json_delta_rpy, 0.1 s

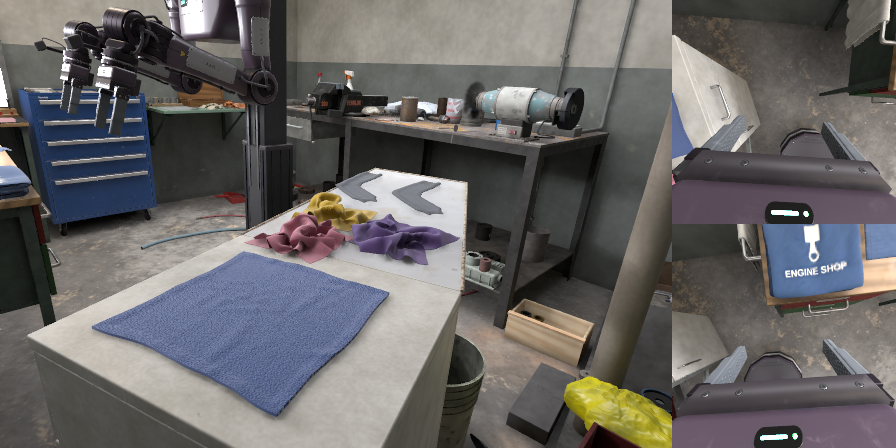R 454 -152 1033, 30 0 -96, 0 -100 0, 110. L 454 279 1034, 29 0 -96, 0 -100 0, 110. Base. Camera 676 1286 1160, -62 -71 -34, -76 65 4

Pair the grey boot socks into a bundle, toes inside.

{"base": {"forward": 0.0, "left": 0.0, "turn_left": 3.5}}
